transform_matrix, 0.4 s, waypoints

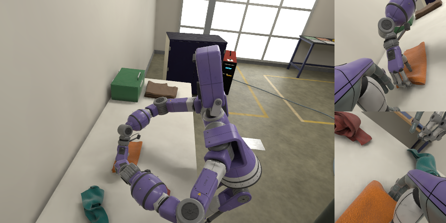R 531 16 17, 0 -5 -100, 2 100 -5, 56, tips 15 10 124, 21 81 126, 4 81 126, -13 81 122. L 494 170 133, 11 -18 -98, -49 85 -21, 36, tips 15 -21 124, 21 -72 125, 4 -73 126, -13 -73 121. Base. Camera 318 872 991, -1 -84 -54, -99 -5 9
right matrix: -1.000 0.019 0.005 0.531 0.019 0.999 -0.049 0.016 -0.005 -0.049 -0.999 0.017; gripper: 0.056; thumb: 0.015 0.010 0.124; index: 0.021 0.081 0.126; middle: 0.004 0.081 0.126; ring: -0.013 0.081 0.122
left matrix: -0.864 -0.492 0.108 0.494 -0.503 0.846 -0.177 0.170 -0.004 -0.207 -0.978 0.133; gripper: 0.036; thumb: 0.015 -0.021 0.124; index: 0.021 -0.072 0.125; middle: 0.004 -0.073 0.126; ring: -0.013 -0.073 0.121
base: 0.000 0.000 0.000

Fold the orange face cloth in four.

right matrix: -1.000 0.019 0.003 0.530 0.018 0.998 -0.057 0.009 -0.004 -0.057 -0.998 0.013; gripper: 0.043; thumb: 0.015 0.016 0.124; index: 0.021 0.074 0.126; middle: 0.004 0.073 0.126; ring: -0.013 0.073 0.122
left matrix: -0.864 -0.492 0.107 0.495 -0.503 0.846 -0.177 0.170 -0.004 -0.207 -0.978 0.133; thumb: 0.015 -0.022 0.124
